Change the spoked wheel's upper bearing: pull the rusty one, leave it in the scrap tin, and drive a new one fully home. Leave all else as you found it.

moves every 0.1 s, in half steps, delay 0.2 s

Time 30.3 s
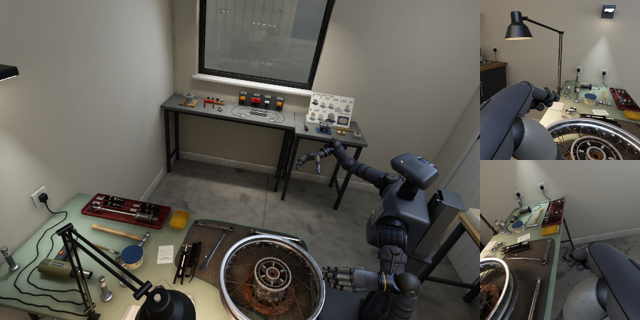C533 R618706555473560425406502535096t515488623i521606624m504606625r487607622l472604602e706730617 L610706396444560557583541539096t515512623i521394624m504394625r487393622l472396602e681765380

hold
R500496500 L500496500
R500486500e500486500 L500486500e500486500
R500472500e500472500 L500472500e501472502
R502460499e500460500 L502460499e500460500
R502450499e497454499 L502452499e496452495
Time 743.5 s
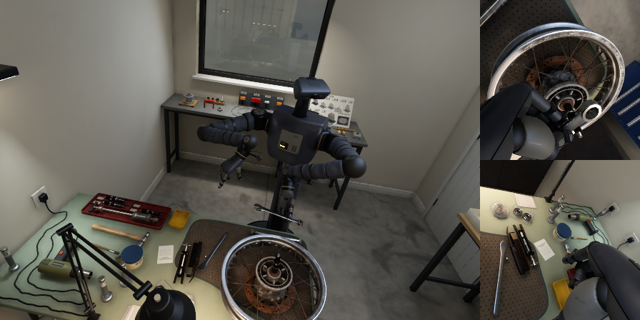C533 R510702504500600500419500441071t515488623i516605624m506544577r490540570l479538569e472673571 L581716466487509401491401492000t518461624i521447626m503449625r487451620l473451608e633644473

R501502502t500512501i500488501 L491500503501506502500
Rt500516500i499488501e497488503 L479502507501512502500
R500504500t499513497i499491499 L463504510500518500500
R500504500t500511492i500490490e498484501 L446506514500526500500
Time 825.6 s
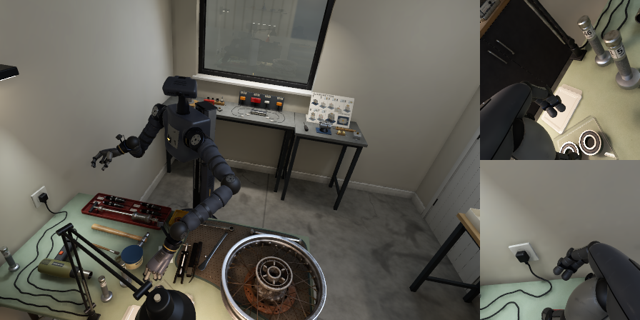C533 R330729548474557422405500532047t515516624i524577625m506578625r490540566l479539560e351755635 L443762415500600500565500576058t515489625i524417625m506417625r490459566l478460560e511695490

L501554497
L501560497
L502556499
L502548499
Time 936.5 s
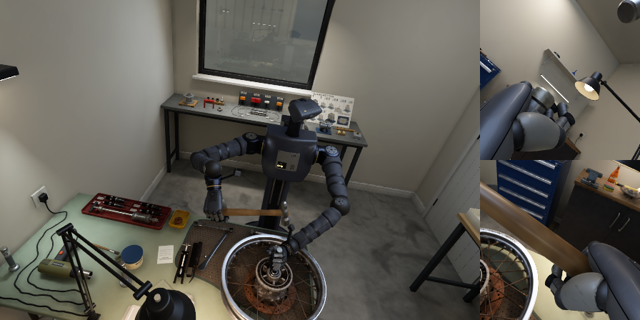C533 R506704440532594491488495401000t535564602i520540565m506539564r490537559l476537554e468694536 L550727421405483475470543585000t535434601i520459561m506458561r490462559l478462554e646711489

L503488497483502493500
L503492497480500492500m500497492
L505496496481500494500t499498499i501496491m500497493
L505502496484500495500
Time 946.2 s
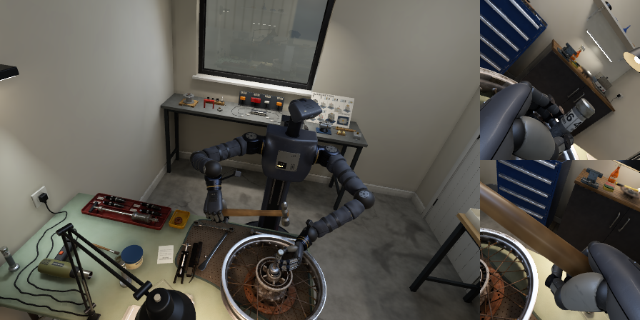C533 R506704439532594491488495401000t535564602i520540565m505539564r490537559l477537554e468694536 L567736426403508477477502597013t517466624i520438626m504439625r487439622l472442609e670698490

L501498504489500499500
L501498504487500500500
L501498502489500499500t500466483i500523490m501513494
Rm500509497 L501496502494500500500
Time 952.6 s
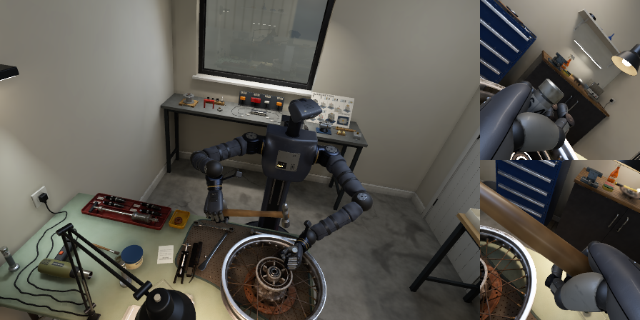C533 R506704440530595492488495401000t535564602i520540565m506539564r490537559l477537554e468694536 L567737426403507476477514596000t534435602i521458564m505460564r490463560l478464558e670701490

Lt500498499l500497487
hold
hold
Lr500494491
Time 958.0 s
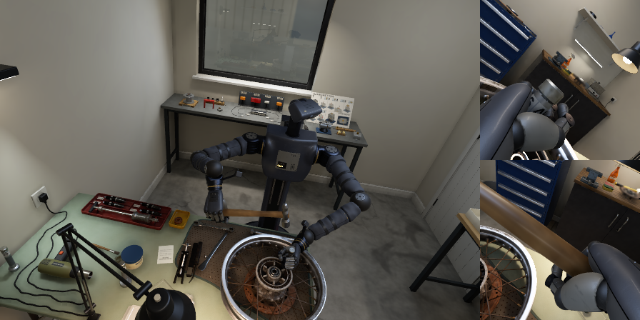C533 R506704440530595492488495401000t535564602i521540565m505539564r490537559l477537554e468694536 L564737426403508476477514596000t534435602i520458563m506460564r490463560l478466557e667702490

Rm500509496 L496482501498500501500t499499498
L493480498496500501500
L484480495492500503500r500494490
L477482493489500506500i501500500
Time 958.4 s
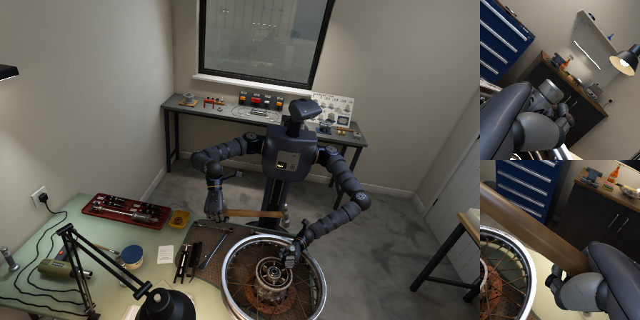C533 R506704440530595492488495401000t535564602i521540565m505539564r490537559l477537554e468694536 L564734426403506476477514596000t535434602i520458563m506460564r490463560l478466557e667701489

L470486491485500507500
L465488489482500508500
Ri500507493 L464490487482498508500
L468494487485498507500t500499500l500495490
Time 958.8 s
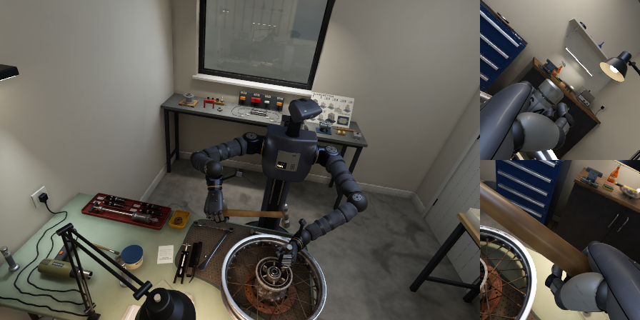C533 R506704439530595492488495401000t535564602i521540565m506539564r490537559l477537554e468694536 L559730424403500476476521595000t534435601i521458564m506460564r490463560l478466557e662703489

L476496491487500506500
L484498495491500505500i499500499
L491500499
L496502501l499495490
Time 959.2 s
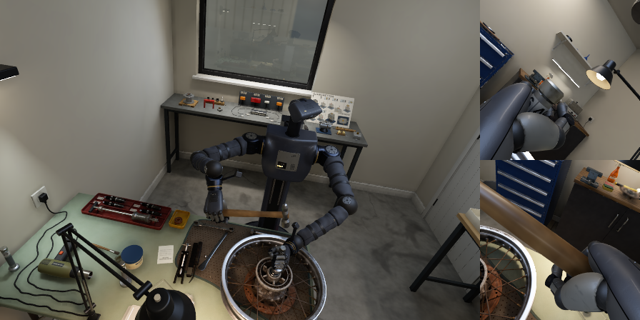C533 R506704439530595492488495401000t535564602i520540565m506539564r490537559l477537554e468694536 L551729421403491476474531592000t535435602i521458564m506460564r490463560l479466557e652709488

L501500502499500498500
Rm500509497
hold
Rl501502499
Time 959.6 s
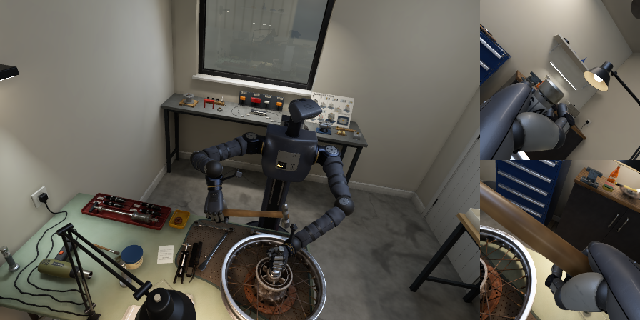C533 R506704439530595492488495401000t535564602i520540565m506539564r490537559l477537554e468694536 L550729421404489476474532591000t535435602i520458563m506460564r490463560l478466557e650710489

hold
L501498502
hold
Rl502502500 L501500502502500499500
L501502502504500499500i501500500r499494489
L501502502506500498500t499499499
L499502503506500498500
Rl503501500 L500504500503500497500l499495491
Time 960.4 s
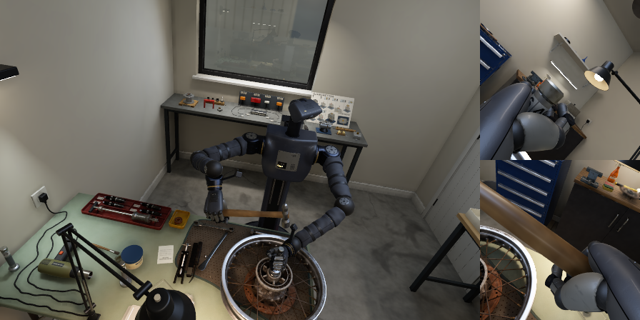C533 R506704439530595492488495401000t535564602i520540565m506539564r490537559l476538554e468694536 L550730421404489476474531591000t535435602i520458563m506460564r490463560l478466557e650710489

L500506500503500497500
L501506502504500499500
R501496502 L501504502
L501504502t499499500i499500499
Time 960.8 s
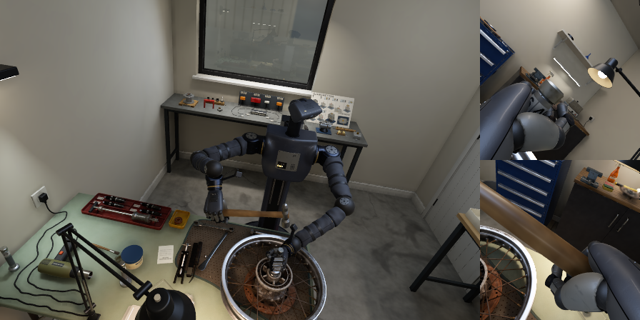C533 R506704439530595492488495401000t535564602i520540565m506539564r490537559l477537555e468694536 L550731421403491476474528592000t534435601i521458564m506460564r490463560l478465557e650710489

L501504502
L501504502
Rm499509497 L501506502
L501504502502500499500
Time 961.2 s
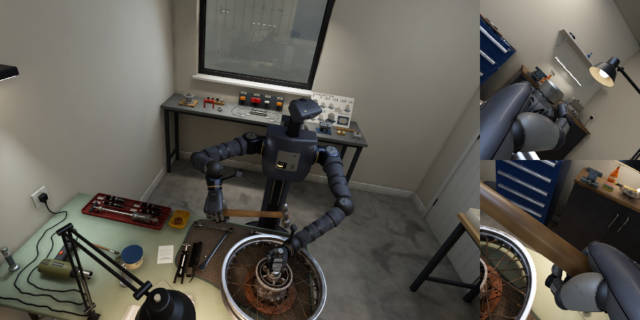C533 R506704440530595492488495401000t535564602i520540565m506539564r490537559l477537555e468694536 L550732421403491476474528593000t534435602i520458564m506460564r490463560l478465558e650710489

Rl502502499 Lt500498499
hold
hold
R501502502499500496500
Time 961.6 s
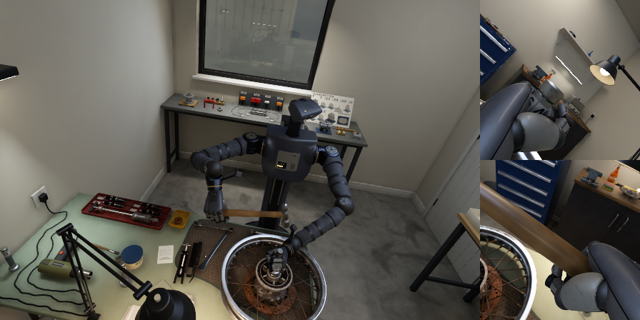C533 R506704440530595492488495401000t535564602i520540565m505539564r490537559l477537555e468694536 L550733421403493476475527593000t534435602i520458563m506460564r490463560l478465558e650710489

R500510500501500497500 Li501500500
R499522498502500499500 Lr500494489
R501534497503498501500l501502499
R501544497505498503500
R501548497506498504500m500509496 Lt500499498
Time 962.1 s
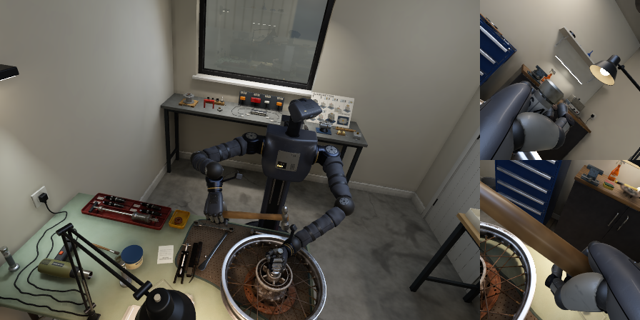C533 R506707439528596493488496401000t535564602i520540565m505539564r490537559l477537555e469695536 L550733421403493476475528593000t534435602i521458564m506460564r490463560l478465558e650710489

R501546497504498505500 Ll499495490
R501538497503500503500
R499524498502500499500 Lt499499499i499500499
R500516500501500497500l503502499 Lr499494489
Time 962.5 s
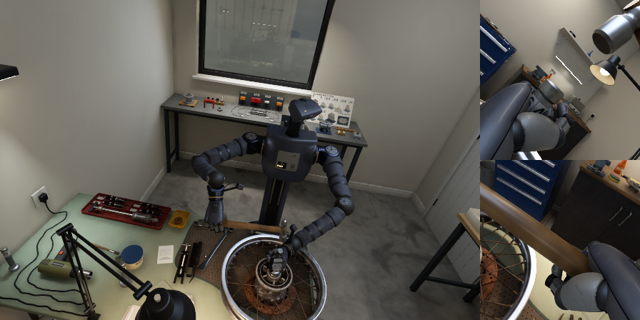C533 R506718439521598498490500401000t535564602i520540565m505539564r490537559l476537554e470698535 L550733421403493476475528593000t535434601i521458564m506460564r490463560l479465558e650710489

Lt499499500
hold
Ri500506493
Rl502501500
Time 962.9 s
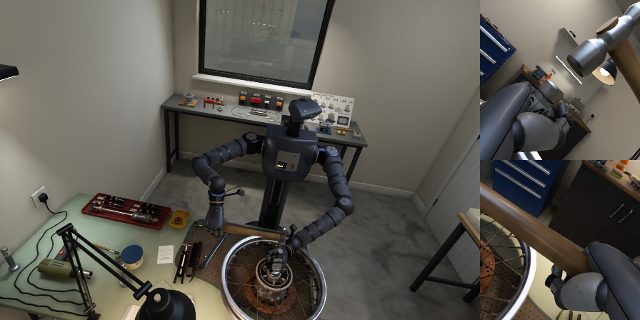C533 R505723438517598500490502401000t535564602i520540565m505539564r490537559l476537554e470699534 L550733421403493476475527593000t534434601i520458563m506460564r490463560l478465558e650710489

Rr499506493
hold
Rl502502500
R501486502497500491500 L503504503
R499474503497500486500 L503506503i501500500
R499458503496500480500
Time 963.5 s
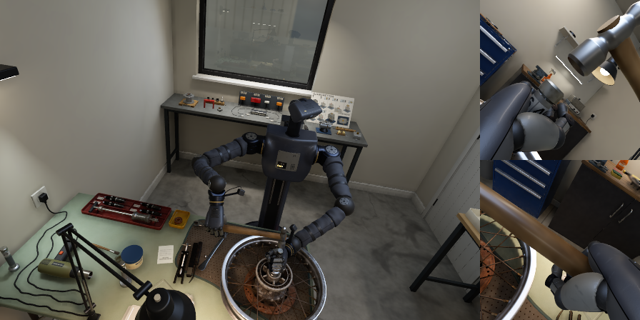C533 R506723438517598500490502401000t535564602i520540565m505539564r490537559l477537554e470699534 L550733421403493476475528593000t534435602i520458563m506460564r490463560l478465558e650710489

R499446503494500477500
R499440503494500475500
R497442503494500477500e492488509
R499454503496498480500m500509497e494486506
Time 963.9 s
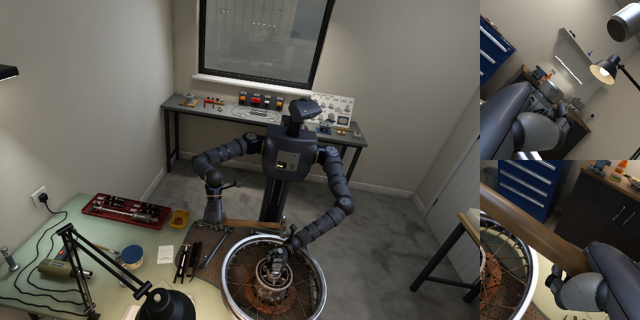C533 R506713439528596497490500401000t535564602i520540565m505539564r490537559l477537554e470698535 L550733421403493476475528593000t534435602i521458564m506460564r490463560l478465558e650710489

R501490502499498492500
R508620497508500535500
R513724496515502571500r500506492 Lt500499500i499499499
R506572500506500519500l501501500
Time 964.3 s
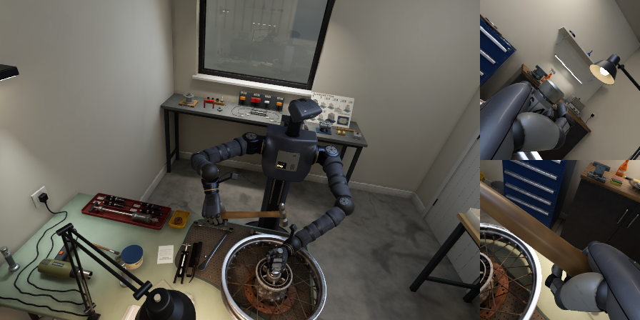C533 R505710439531595496490499401000t535564602i520540564m505539564r490537559l477537554e469695536 L550733421403493476475528593000t534435602i521458564m506460564r490463560l478465558e650710489

R494340502488500445500i500507494e482460516 Ll499495490
R491420505492500477500
R507634502507498546500l502501500
R508608499509498528500 Li500500499
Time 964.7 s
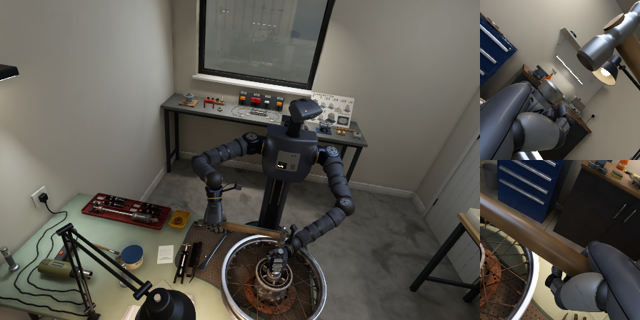C533 R506718439526597499489502401000t535564602i520541566m506539564r491537558l477537554e469698535 L550733421403493475474527593000t535435602i520457563m506460564r490463560l478465557e651710489

R498374494491500454500i501507494e485468513
R491388503493500466500i501507495e489472510 Li501501500
R504598505506500536500e511522490 Lt499498499
R509634501511498540500
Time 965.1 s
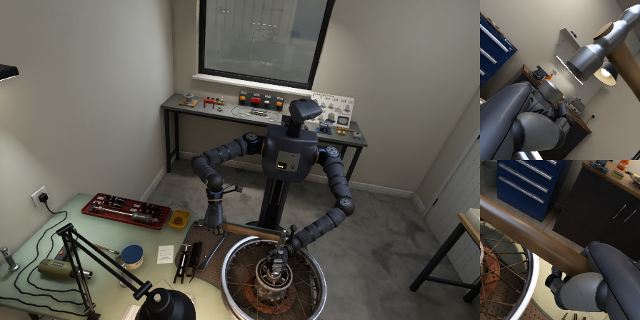C533 R505714438527596497489500401000t535565602i520541565m506539564r491537558l477537555e469698535 L550733420403493475474527593000t535435602i520457563m506460564r490463560l478465557e650710489

R498422494494500470500r499506492
R490368501492500456500i500507495l501502498 L503504495i500500499
R501554504502500520500i500507492 Lt499499498
R511650503509498547500e513534489
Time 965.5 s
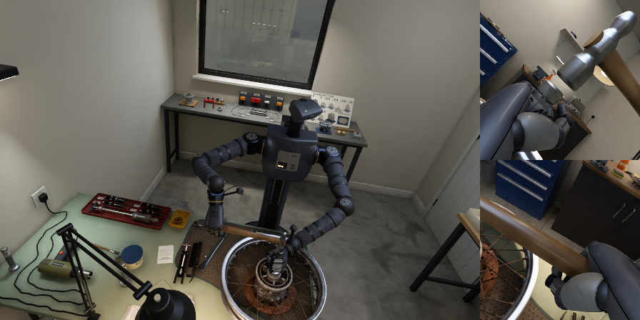C533 R505717438525597498489501401000t535564602i521541566m506540565r491537558l477537555e470699535 L550733420403492475474527593000t534435602i521458564m506460564r490463560l478465557e650710489

R503474497500498487500r499506493e494488506
R491346499491500448500
R497506503499500504500
R509658503511498551500
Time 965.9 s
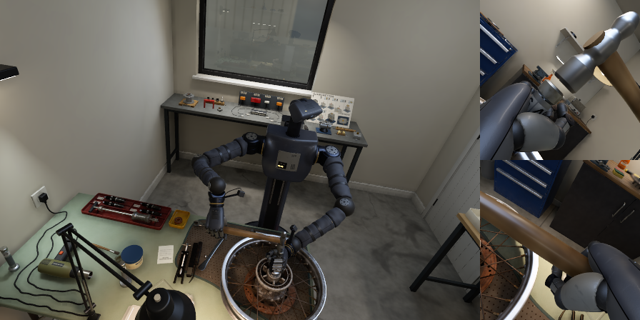C533 R505719438523597499490501401000t535565602i520541566m505540564r490537558l477537554e470699535 L550733420403492475474527593000t534435601i521458563m506460564r490463560l478465557e650711489

R506526498503498503500l502501499e499504503 Li499500500
R493340498488500445500r500505493e482462516
R495462504497500491500e496492506 Lt500498500
R509654503509498552500e518536484 Lr498494490
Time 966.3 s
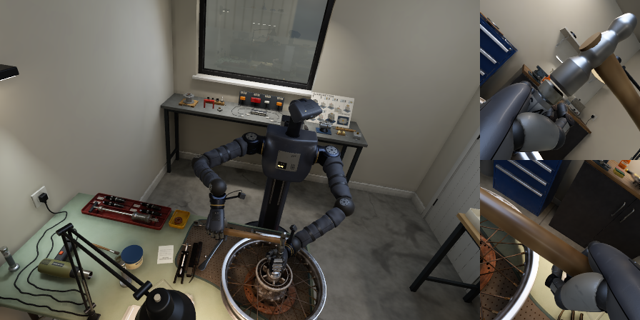C533 R506721438521598499490502401000t535565602i520541566m505540565r490538558l477537554e470700535 L550733420403492475474527593000t534435601i520458563m506460564r490463560l478465557e650711489

R506572498506498519500r500505492l502501500e505518496
R494340496490500444500e485466513
R487312506486500439500e485454511
R496400508489498468500i500506492m500508496e494480506 Li501500499
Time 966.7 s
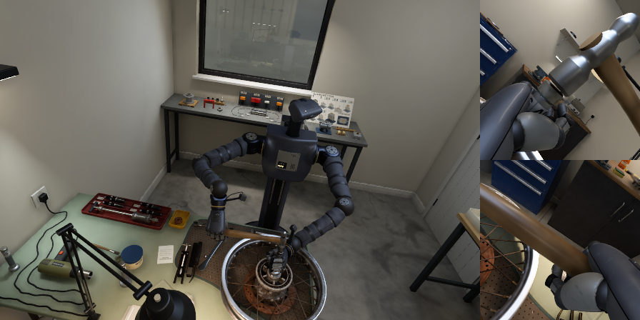C533 R506724438519598500490502401000t535565602i520541565m505540565r490538558l477537554e470700535 L550733421403492475474527593000t534435602i520458564m506460564r490463560l478465557e650711489

Ri500506493
R503504495501500496500
hold
hold
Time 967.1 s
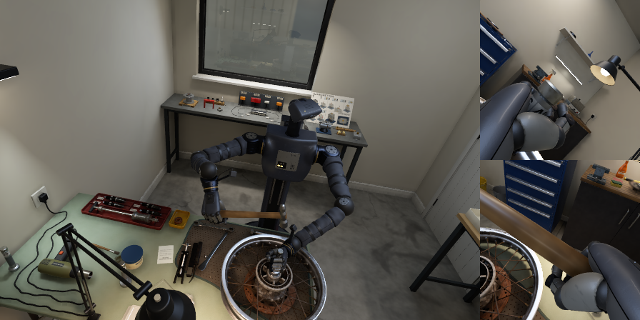C533 R506705439538592495491499400000t535565602i521541566m506540565r490537559l477537555e469695536 L550733421403492475474527593000t535435602i521458564m506460564r490463560l478465557e650711489

Rl501502499 L501498502
R500496500i500505491m499508495 L500494500
L501494497t499499498
L503494495
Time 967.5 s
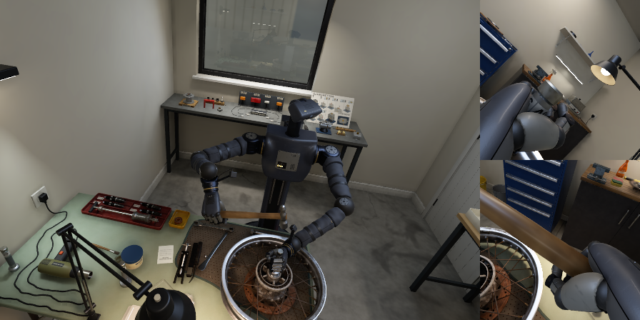C533 R505705439538593496491499400000t535565602i521541566m506540565r490537559l477537555e469694536 L550733421403492475474527593000t535435602i521458564m506460564r490463560l478465557e650711489

hold
hold
hold
hold
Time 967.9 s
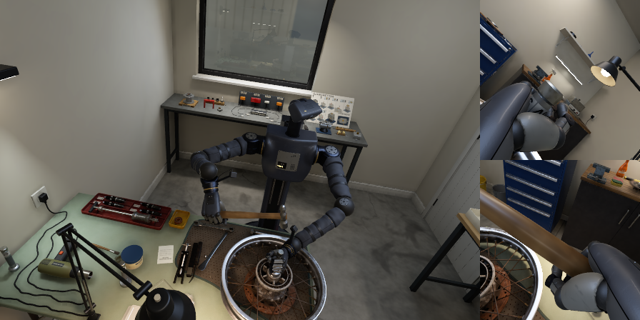C533 R505705439538593496491499400000t535564602i521541566m505539565r490537559l476537554e469694536 L550733420403492476474527593000t534435601i521458563m506460564r490463560l478465557e650711489

Ri500505491 L500500500t499499500r499494490
L501502502
L501504502i499500500
Rr500507493 L501506502l500495489
hold
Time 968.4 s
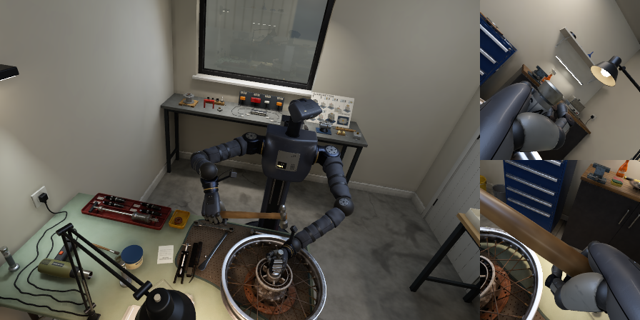C533 R505705439538593496491499400000t535564602i521540566m505539565r490537559l476537554e469694536 L550733420403492476474527593000t534435602i521458563m506460564r490463560l478465557e650711489

Ri500505490
hold
Rl502502499 Lt500498500i501500499
hold
R509498503501502489500i499505490r499507494
R518520504506504492500 L501504502t500498499
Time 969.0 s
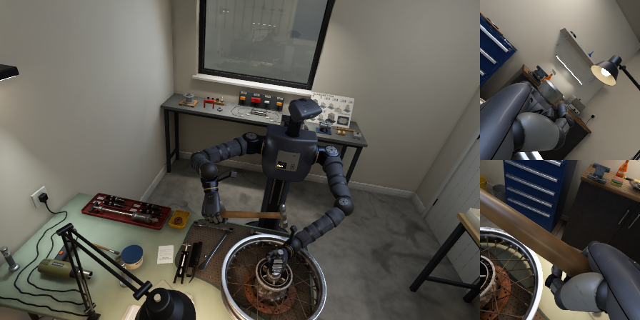C533 R506705439538593496491499400000t535564603i521540565m505539565r491537558l476537554e469694536 L550734420403492475474527593000t534435602i520458564m506460564r490463560l478465557e650711489

R519640500513504534500m500509495
R516722497518500568500 Lt500498498
R504548499504498511500m500509496e502510499
R492342501486500446500i500506492e479460520 L500504500
